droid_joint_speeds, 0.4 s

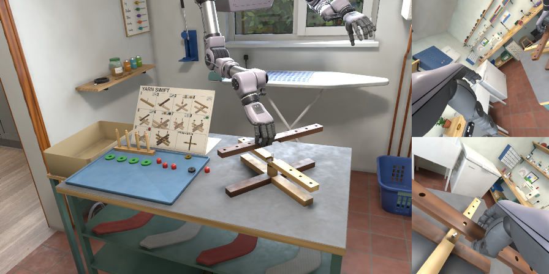R joints 14 4 76 4 -52 0, 564 -306 179, 0 0 -100, 100 -2 0, 29, tips 15 25 124, 22 69 125, 5 69 125, -13 69 122, -32 64 110. L joints -32 61 139 13 -36 27, 418 318 436, 42 2 -91, -80 47 -36, 96, tips 15 12 123, 26 -105 124, 5 -106 125, -16 -106 122, -40 -102 103. Torso joints 730. Base. Camera 1437 -974 691, -82 41 -41, 47 88 -7

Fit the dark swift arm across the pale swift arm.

[0.03, 0.00, -0.24, 0.01, 0.21, -0.02, 0.85, 0.000, 0.000, 0.000, 0.000, 0.000, 0.000, 0.000, 0.000, 0.000, 0.000, 0.000, 0.000, 0.000, 0.000, 0.000, 0.00, -0.01, 0.00, 0.01, 0.00, -0.01, 0.00, 0.000, 0.000, 0.000, 0.000, 0.000, 0.000, 0.000, 0.000, 0.000, 0.000, 0.000, 0.000, 0.000, 0.000, 0.000, 0.000, 0.000, 0.001, 0.000]
